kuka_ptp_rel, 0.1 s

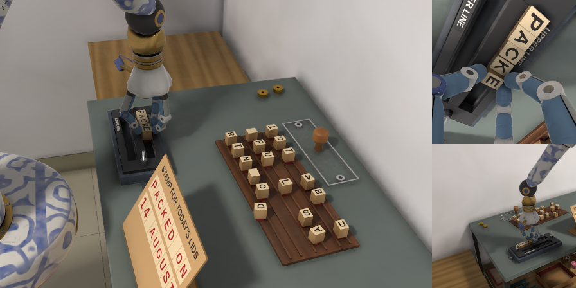R joints -38 36 2 108 -3 36 39, 403 284 848, 1 -1 -100, 100 7 1, 16, tips 0 -30 147, 8 5 147, -8 5 147. Torso joints 526. Base. Camera 270 -631 1499, 23 76 -61, 96 -27 3

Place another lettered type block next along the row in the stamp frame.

PTP_REL {A1 -0.96, A2 -0.25, A3 -0.64, A4 0.95, A5 -0.68, A6 -1.50, A7 1.02}
GRIP(13.6)
SET_thumb({thumb_x 0.0, thumb_y 1.2, thumb_z -0.6})
